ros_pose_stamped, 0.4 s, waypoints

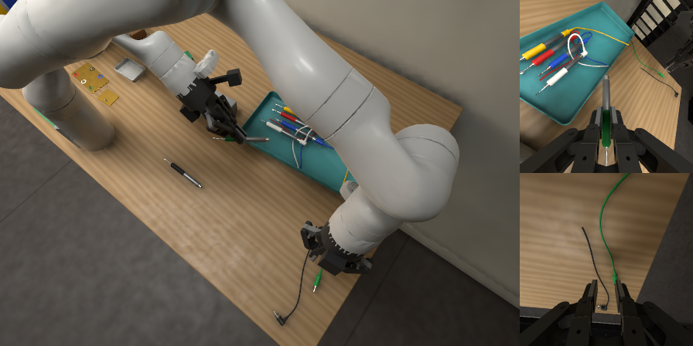R 576 -716 75, -15 -14 -98, 77 -64 -3, 26. L 432 -426 96, 56 -43 -71, -13 -89 44, 11. Camera 456 -775 654, 3 40 -92, 99 -12 -2
right_pose: {position: {x: 0.5760, y: -0.7158, z: 0.0752}, orientation: {x: 0.899, y: 0.425, z: -0.100, w: 0.031}}
right_gripper: {position: 0.0260}
left_pose: {position: {x: 0.4323, y: -0.4256, z: 0.0963}, orientation: {x: 0.925, y: 0.007, z: 0.301, w: 0.234}}
left_gripper: {position: 0.0107}

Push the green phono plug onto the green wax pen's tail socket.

right_pose: {position: {x: 0.5809, y: -0.7341, z: 0.0700}, orientation: {x: 0.896, y: 0.431, z: -0.097, w: 0.040}}
left_pose: {position: {x: 0.4318, y: -0.4250, z: 0.0974}, orientation: {x: 0.925, y: 0.007, z: 0.301, w: 0.234}}
left_gripper: {position: 0.0000}
